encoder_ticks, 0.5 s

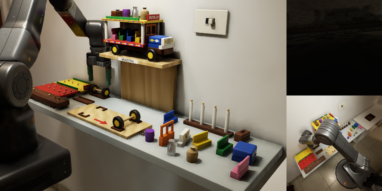R joints -30 49 74 0 57 30, 587 224 874, 0 0 -100, -1 -100 0, 106. Torso joints 433. Base. Camera -253 -732 1222, 73 61 -32, 64 -77 1
1712,2603,2889,2048,2697,2394,106,433,0,0,2048

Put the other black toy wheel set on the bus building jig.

1710,2647,2897,2047,2647,2402,106,433,0,0,2048
